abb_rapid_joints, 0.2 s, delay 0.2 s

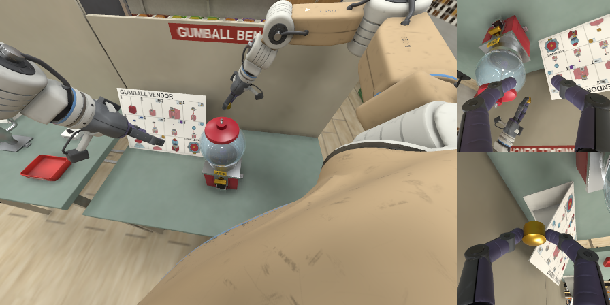R joints 110 58 -112 100 -57 -1 20, 496 -359 273, 42 17 -89, -38 93 0, 26, tips 0 -21 145, 0 22 146. L joints 112 9 -90 96 -63 9 28, 404 -41 371, 19 -45 -87, 92 40 -1, 47, tips 0 32 146, 0 -32 147. Torso joints 565. Base. Head -37 54. Camera 77 -46 664, 46 -35 -81, -60 -80 0
T_ROB_R: MoveAbsJ [110.3,58.0,-112.4,100.3,-57.0,-0.5,20.4], vmax, fine, tool0;
T_ROB_R: g_MoveTo 25.9;
T_ROB_R: Set_thumb [0.0,-20.9,145.5];
T_ROB_R: Set_index [0.0,21.7,146.0];
T_ROB_L: MoveAbsJ [111.5,8.6,-90.1,95.7,-63.0,9.0,27.6], vmax, fine, tool0;
T_ROB_L: g_MoveTo 46.8;
T_ROB_L: Set_thumb [0.0,31.9,146.3];
T_ROB_L: Set_index [0.0,-31.5,146.9];
Set_torso [564.8];
Set_base [0.0,0.0,0.0];
Set_head [-36.9,54.3];

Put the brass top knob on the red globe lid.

T_ROB_R: MoveAbsJ [123.1,60.8,-110.1,111.7,-65.5,11.4,16.3], vmax, fine, tool0;
T_ROB_R: g_MoveTo 11.3;
T_ROB_R: Set_thumb [0.0,-8.0,141.0];
T_ROB_R: Set_index [0.0,1.8,139.4];
T_ROB_L: MoveAbsJ [111.6,8.6,-90.1,95.6,-63.0,9.0,27.6], vmax, fine, tool0;
T_ROB_L: Set_thumb [0.0,32.1,146.2];
T_ROB_L: Set_index [0.0,-31.7,146.8];
